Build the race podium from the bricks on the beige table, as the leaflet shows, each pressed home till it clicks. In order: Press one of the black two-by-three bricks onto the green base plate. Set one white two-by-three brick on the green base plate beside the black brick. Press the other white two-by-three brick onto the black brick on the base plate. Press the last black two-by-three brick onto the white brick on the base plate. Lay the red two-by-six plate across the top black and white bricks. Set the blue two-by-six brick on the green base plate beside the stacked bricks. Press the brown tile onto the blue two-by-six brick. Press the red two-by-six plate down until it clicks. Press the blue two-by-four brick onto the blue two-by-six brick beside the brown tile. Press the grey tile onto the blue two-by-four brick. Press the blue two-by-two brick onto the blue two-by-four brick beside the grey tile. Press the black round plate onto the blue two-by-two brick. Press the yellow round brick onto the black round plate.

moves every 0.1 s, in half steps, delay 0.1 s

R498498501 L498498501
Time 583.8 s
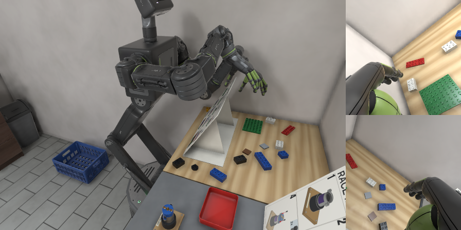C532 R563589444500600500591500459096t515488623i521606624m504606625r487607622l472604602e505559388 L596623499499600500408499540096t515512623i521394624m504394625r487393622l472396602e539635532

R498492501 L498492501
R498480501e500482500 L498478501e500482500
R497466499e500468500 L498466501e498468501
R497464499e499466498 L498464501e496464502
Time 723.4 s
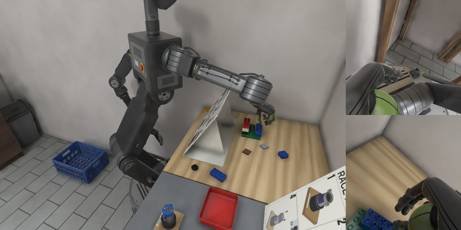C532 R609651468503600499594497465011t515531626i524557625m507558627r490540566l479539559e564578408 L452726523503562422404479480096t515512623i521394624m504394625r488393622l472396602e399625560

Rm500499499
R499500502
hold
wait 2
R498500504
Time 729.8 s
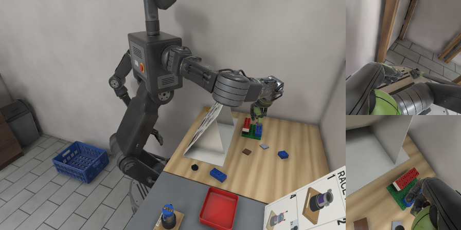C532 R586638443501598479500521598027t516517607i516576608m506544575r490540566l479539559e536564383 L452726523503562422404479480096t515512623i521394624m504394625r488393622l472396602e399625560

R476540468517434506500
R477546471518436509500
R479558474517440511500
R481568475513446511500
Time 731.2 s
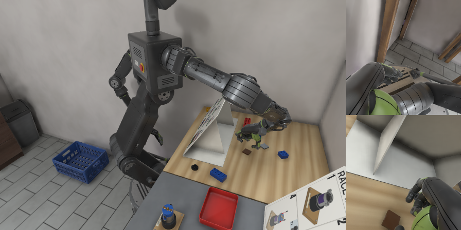C532 R578661433500600500432500573027t516517607i516576608m506544575r490540566l479539559e546569389 L452726523503562422404479480096t515512623i521394624m504394625r488393622l472396602e399625560

hold
hold
R503522499
R504546497
R503554499
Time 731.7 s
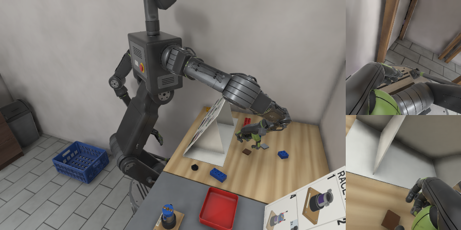C532 R578662433500600500432500573027t516517607i516576608m506544575r490540566l479539559e546570390 L452726523503562422404479480096t515512623i521394624m504394625r488393622l472396602e399625560

R502546501
R502528501
hold
hold
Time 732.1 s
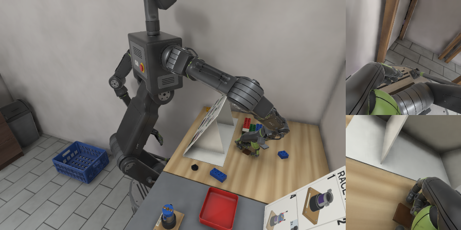C532 R578672433500600500432500573027t516518606i516576607m506544575r490540566l479539559e550574393 L452726523503562422404479480096t515512623i521394624m504394625r488393622l472396602e399625560

hold
Rt501505500i501495501
hold
hold
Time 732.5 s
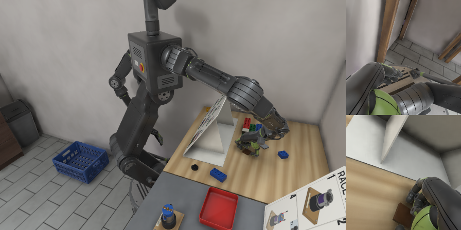C532 R578672433500600500432500573024t516520606i517574607m506544575r490540566l479539559e550574393 L452726523503562422404479480096t515512623i521394624m504394625r488393622l472396602e399625560

R500502500i500495501
Rt500501500
Rt500501500i500495500
Rt499496500i500495500
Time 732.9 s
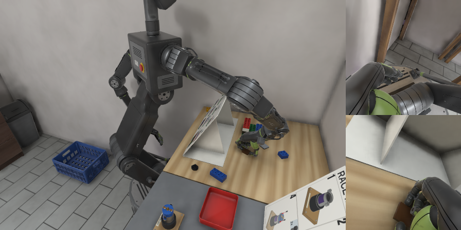C532 R578672433500600500432500573018t517523606i517569607m506544575r490540566l479539559e550574393 L452726523503562422404479480096t515512623i521394624m504394625r488393622l472396602e399625560

hold
Rt500502500i500499500
Rt501507499i501498499m500500497r500500498l500500498
Rt501510498i501495498r500500497l501500497
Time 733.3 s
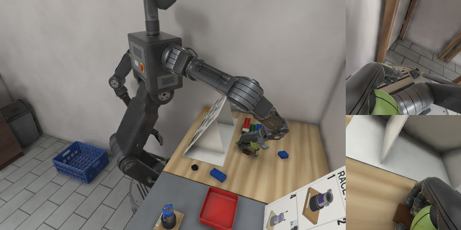C532 R578672433500600500432500573018t516522606i517566607m506543574r490540566l479539559e550574393 L452726523503562422404479480096t515512623i521394624m504394625r488393622l472396602e399625560

Rm500500497
R499498502t501508498i501492497m500500497r500500497l501501497
R499478502i501493498m500500497r500500497
R502454505500502500500m500500497l500500498
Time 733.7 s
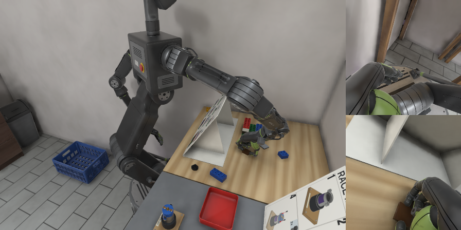C532 R578671433500600500432500573016t517524607i518567607m506544570r490540562l479540556e550574393 L452726523503562422404479480096t515512623i521394624m504394625r488393622l472396602e399625560

R512426517500512500500i501491497m500500497r500500497l500500498
R523412534500524500500
R540432560500542500500t499506497m500500497r500501497l500501498
R557460584500560500500
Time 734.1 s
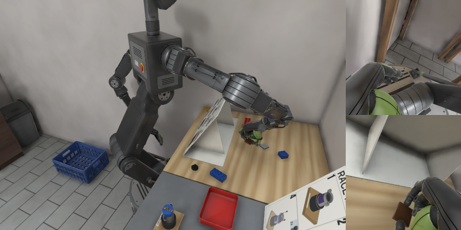C532 R582656437501600500442500581015t518525607i517567608m506544567r491540559l479540553e546569389 L452726523503562422404479480096t515512623i521394624m504394625r488393622l472396602e399625560

R562480595500568500500i501492496m500500497l500501498
R564486596501570498500m500501498r499501499
R564488596499572497500
R563488594499570497500
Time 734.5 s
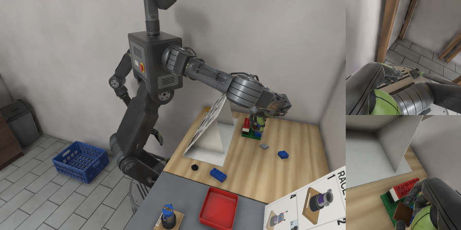C532 R595652457500600500488500599016t517525607i517567608m506544564r490541557l478541551e549570391 L452726523503562422404479480096t515512623i521394624m504394625r488393622l472396602e399625560

R559492587501564498500m500501499r500501499l500501500e535502528
R552498579501558498500
R540512562500544496500
R522530537500526496500
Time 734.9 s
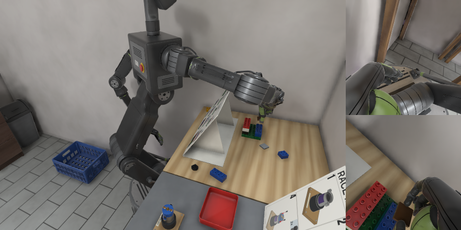C532 R607651474500600500533500595016t517525607i517567608m506545563r490542556l478542551e556571398 L452726523503562422404479480096t515512623i521394624m504394625r488393622l472396602e399625561

R508532515501512498500
hold
hold
hold
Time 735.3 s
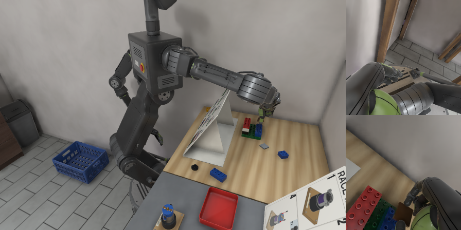C532 R609656477501600500540500591016t517525607i517567608m506545562r490542556l478542551e560573402 L452726523503562422404479480096t515512623i521394624m504394625r488393622l472396602e399625561

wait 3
R500500500
hold
hold
R499500502499500502500
R501510503502500510500
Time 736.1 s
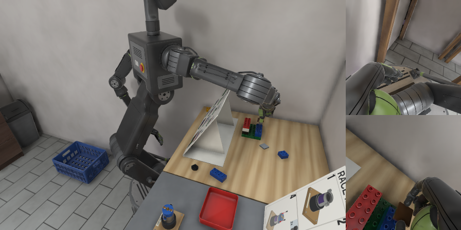C532 R609656477501600500540499592016t517525607i517567608m506545562r490542556l478542551e560573402 L452726523503562422404479480096t515512623i521394624m504394625r488393622l472396602e399625561

R502520505504498515500
R502530505504498511500
R500534504
R499522502
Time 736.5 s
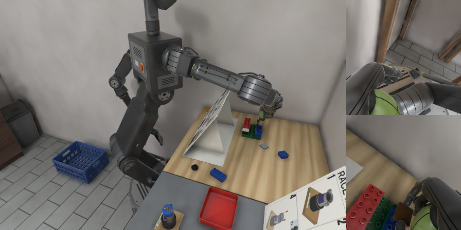C532 R609660478493600502539501592016t517525607i517567608m506545562r490542556l478542551e561576404 L452726523503562422404479480096t515512623i521394624m504394625r488393622l472396602e399625561

R500506500
hold
hold
R499504502501500503500
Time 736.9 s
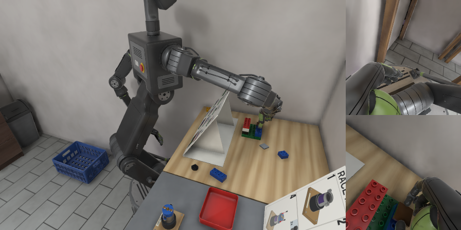C532 R609663478493600502539501592016t517525607i517567608m506545562r490542556l478542551e562577405 L452726523503562422404479480096t515512623i521394624m504394625r488393622l472396602e399625561

R501506503
R501504503501500503500
hold
hold
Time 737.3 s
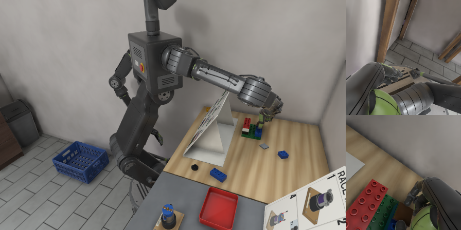C532 R609664478492600503540500592016t517525607i517567607m506545562r490542556l478542551e562578406 L452726523503562422404479480096t515512623i521394624m504394625r488393622l472396602e399625561

R499506502
R499510502
hold
Rt498506498r500501500
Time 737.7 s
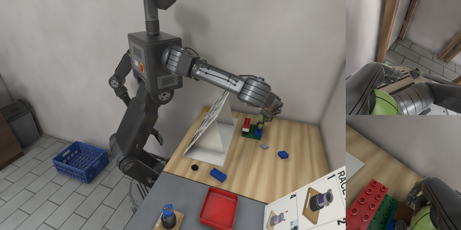C532 R609664478492600503540500592016t517525606i517567607m506545562r490542556l478542551e562578406 L452726523503562422404479480096t515512623i521394624m504394625r488393622l472396602e399625561

R499504502
R499500502
hold
hold
hold
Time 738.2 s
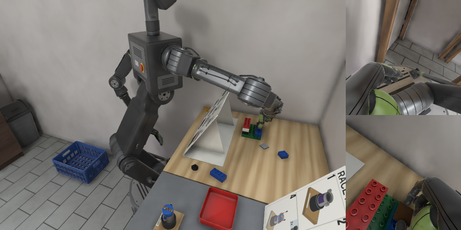C532 R609664478492600503540500592016t516525607i517567608m506545562r490543556l478542551e562578406 L452726523503562422404479480096t515512623i521394624m504394625r488393622l472396602e399625560

Rt499503499i501495499
Rt501500500i500499500
Rt500498500i500502500
Rt499495500i499504500
Rt499495500i499504500
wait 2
Rt500498501
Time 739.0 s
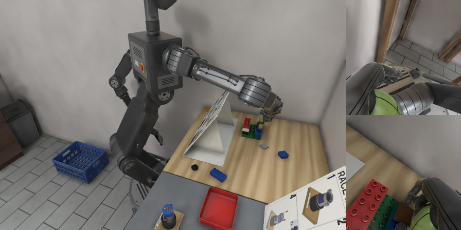C532 R609664478491600503540501592023t516520606i517572608m506545562r490543556l478542551e562578406 L452726523503562422404479480096t515512623i521394624m504394625r488393622l472396602e399625561

R500492500
R500480500499500497500
R500478500497500492500t500501500i500501500m500499503r500499502l500499501
R499486502495500487500m500499506r500500504l501498505
R498494504495500487500r500499504l500499503e501488498
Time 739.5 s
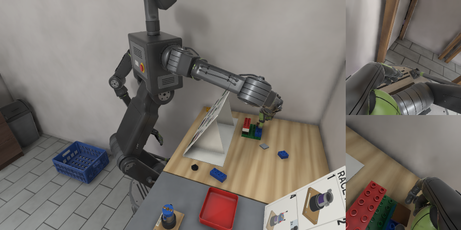C532 R609661477494600502540501592024t516519607i517572608m506545563r490543557l478542551e561577404 L452726523503562422404479480096t515512623i521394624m504394625r488393622l472396602e399625561

Rm500500506l501497504
Rm500500505r500497504l501498503
Rt501500500m500499505r500498504
Rr500499504l500500502
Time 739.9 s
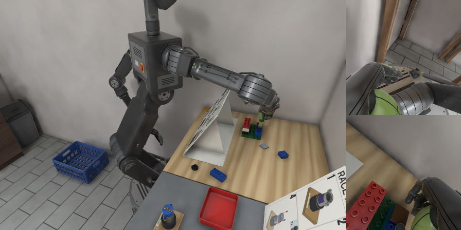C532 R609661478500600500540500592023t516520607i517573608m506544571r490541561l479539556e561575404 L452726523503562422404479480096t515512623i521394624m504394625r488393622l472396602e399625560

Rt501512499i501489500r500500503l500501502
Rt500503499i500498499
Rt500503500i500497500m500500501
Rt501505500i501495500
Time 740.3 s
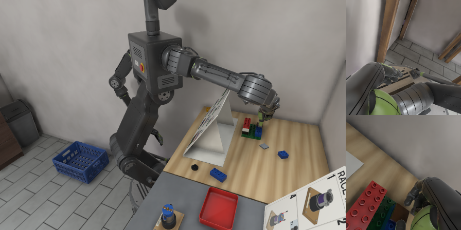C532 R609661477500600500540500592013t517527606i517567608m506543574r490540566l479539559e561575404 L452726523503562422404479480096t515512623i521394624m504394625r488393622l472396602e399625560

Rt500499500i501495500m500501500r500500499
Rt500501500r499500500
Rt500502500i500497500
Rr500500501
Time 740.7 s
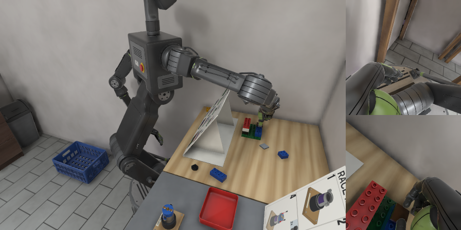C532 R609661477500600500540500592012t517527606i518564607m506544574r490540566l479539559e561575404 L452726523503562422404479480096t515512623i521394624m504394625r488393622l472396602e399625560

Rt501504500m500500501
Rt500501499i500498499m500499500r501500500
Rt501504498i501495498m500500498r500500498l500500498
Rt500500499i500499499m500499500r500500499l500499500
